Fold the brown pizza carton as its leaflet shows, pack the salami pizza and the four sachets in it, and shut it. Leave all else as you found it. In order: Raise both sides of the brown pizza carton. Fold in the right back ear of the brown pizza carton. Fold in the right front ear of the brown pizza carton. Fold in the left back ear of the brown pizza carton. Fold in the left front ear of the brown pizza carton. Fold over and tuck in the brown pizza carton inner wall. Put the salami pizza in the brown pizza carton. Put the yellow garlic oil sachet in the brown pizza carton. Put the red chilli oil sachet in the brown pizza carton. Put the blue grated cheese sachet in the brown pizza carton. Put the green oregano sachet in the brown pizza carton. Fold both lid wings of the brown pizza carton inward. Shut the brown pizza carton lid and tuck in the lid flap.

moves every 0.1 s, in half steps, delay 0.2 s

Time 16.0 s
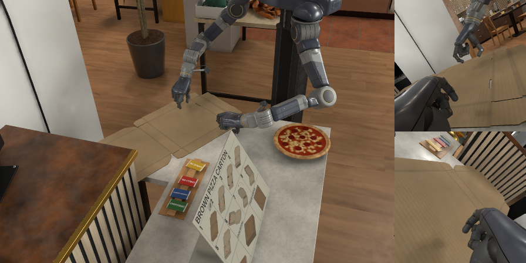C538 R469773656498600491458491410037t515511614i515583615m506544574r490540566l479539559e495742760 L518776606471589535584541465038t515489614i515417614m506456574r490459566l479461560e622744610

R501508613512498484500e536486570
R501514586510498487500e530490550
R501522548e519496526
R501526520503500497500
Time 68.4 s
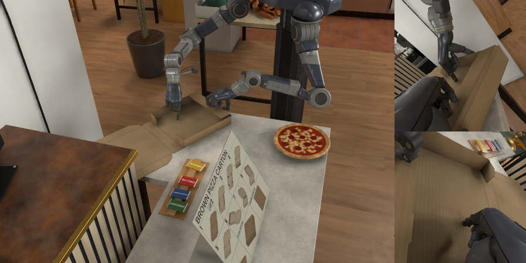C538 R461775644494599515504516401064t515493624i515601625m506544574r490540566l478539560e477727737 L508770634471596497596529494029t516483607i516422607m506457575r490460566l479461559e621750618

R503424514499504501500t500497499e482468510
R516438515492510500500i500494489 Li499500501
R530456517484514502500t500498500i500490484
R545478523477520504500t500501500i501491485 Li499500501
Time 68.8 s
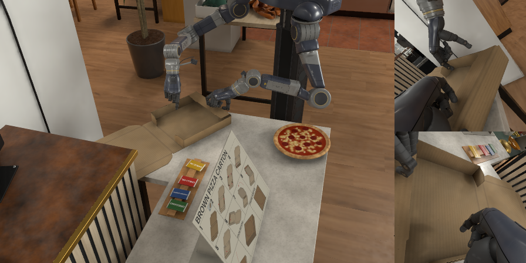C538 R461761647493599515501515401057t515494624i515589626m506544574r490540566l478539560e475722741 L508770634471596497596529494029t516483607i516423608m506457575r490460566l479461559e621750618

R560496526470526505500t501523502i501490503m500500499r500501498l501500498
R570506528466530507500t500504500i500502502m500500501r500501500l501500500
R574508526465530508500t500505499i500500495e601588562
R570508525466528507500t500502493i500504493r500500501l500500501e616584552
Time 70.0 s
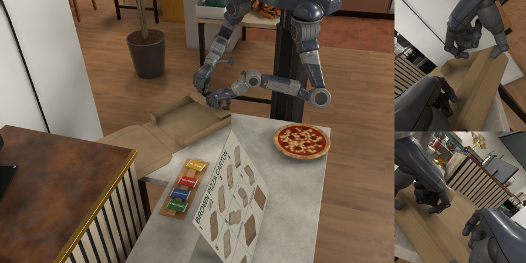C538 R492764657480592466456461419030t516515612i516577607m507544574r490540566l479539559e518749771 L508770634471596497596529494029t516483607i516422608m506457575r490460566l479461559e621750618

R496516493 L535476472503492494500
R500506500503500497500 L541484453505484491500i500500499
Ri500500502 L543492439507478490500
L546498431508474488500
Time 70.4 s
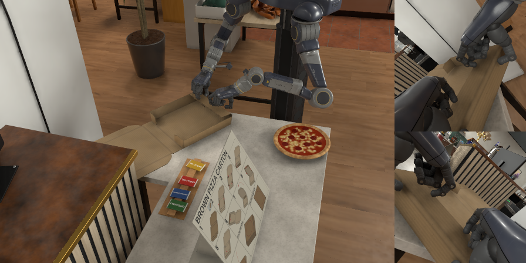C538 R491770656485594470454466418029t516516607i516578606m506544574r490540566l479539560e517750769 L513766629475597497597525499029t516484607i516422609m506457575r490460566l479461559e625748617

L547502429508474486500
L545506432508476486500
Ri500501501 L531520450509482484500
L519532471509488484500
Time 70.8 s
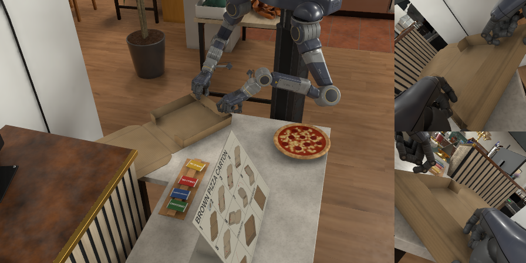C538 R491769656485594470454466418029t516516607i516577607m506544574r490540566l479539560e517750769 L523766615484599499597516518029t516484607i516422608m506457575r490460566l479461559e631746617

L508524488507496490500
Ri500501502
L501500501
hold
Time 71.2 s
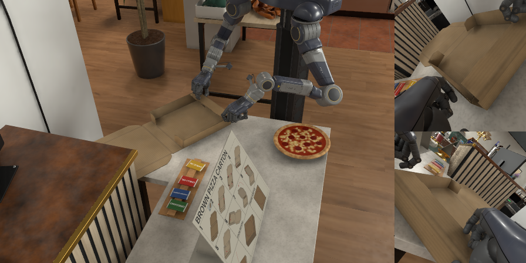C538 R490770656485594470454466418029t516516607i516578607m506544574r490540566l479539560e517750769 L527771609493600504596506526029t516484607i516422608m506457575r490460566l479461559e631745616

hold
L497512506501500496500
L492520512504500493500e486500492
L486516517e484502493
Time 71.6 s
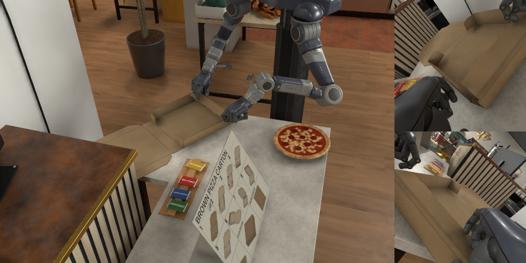C538 R491769656485594470454466418030t516516607i516578608m506544574r490540566l479539560e517750769 L527771609493600504596506526029t516484607i516422608m506457575r490460566l479461559e630745616

L486508520e486504498
Ri499501500 L492504517
L497500509500500500500
R497508500505500494500 Li500501500
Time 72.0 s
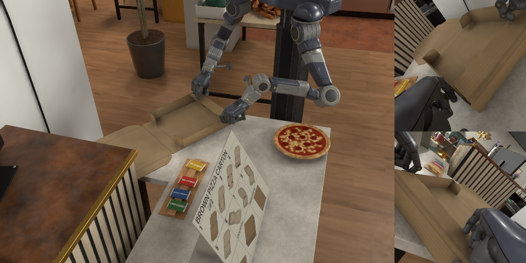C538 R490770656485594470454466418030t516516607i516578608m506544574r490540566l479539560e517750769 L525774612496600506596503526029t516484607i516422607m506457575r490460566l479461559e627746615

R496510499511500488500
R496512499512500487500
R497514500511500486500 L500498500499500501500
R497512500511500486500 L505486494492500512500
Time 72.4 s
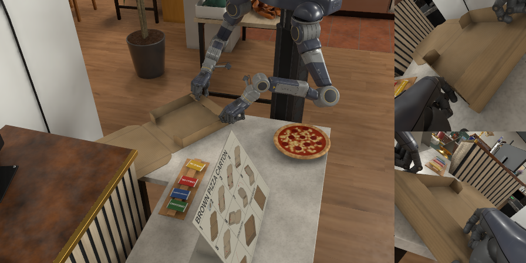C538 R490771655490596474452473417030t516516607i516579608m506544574r490540566l479539560e515751765 L525774613495600506596503527029t516484607i516422607m506457575r490460566l479461559e627746615

R499510499512500487500i500499500 L510472490484502520500
L508452494478502526500
L500444506480500528500i500499500
L483464530489500520500
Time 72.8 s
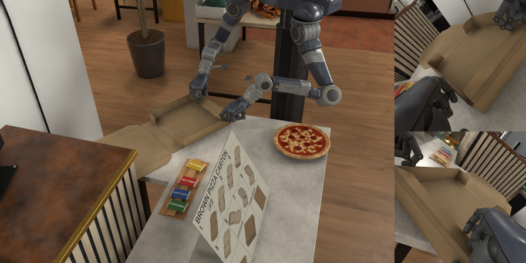C538 R490773655500598482450484415030t516516607i516578607m506544574r490540566l479539560e512751761 L525770611485599498596515525029t516484607i516423607m506457575r490460566l479461559e633747620

L466492553499502513500
L460504566502502510500
Ri500499501 L462508563502502507500
Ri500499501 L469514550504502501500
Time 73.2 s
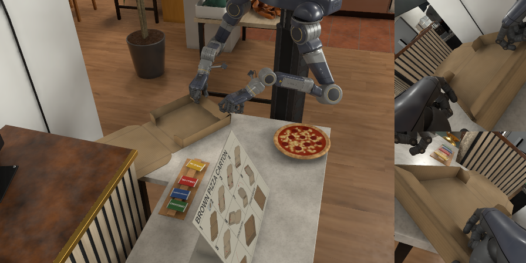C538 R490773655500598482450485415030t516516607i516578607m506544574r490540566l479539560e512751761 L520764618471595492593530523029t516484607i516422607m506457575r490460566l479461559e631752627

L476520535508500497500
L482526519510500493500
L487530507510500487500
Ri500498500 L490528499514500483500
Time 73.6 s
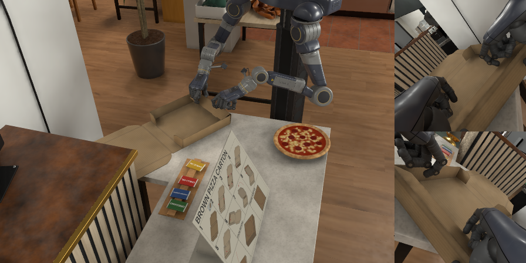C538 R490773655500598482450484415030t516516607i516578608m506544574r490540566l479539560e512751761 L513768628471596496593529524029t516484607i516422607m506457575r490460566l479461559e624756633

L489522495514500483500
L493512496507500490500
hold
L503500500500500500500
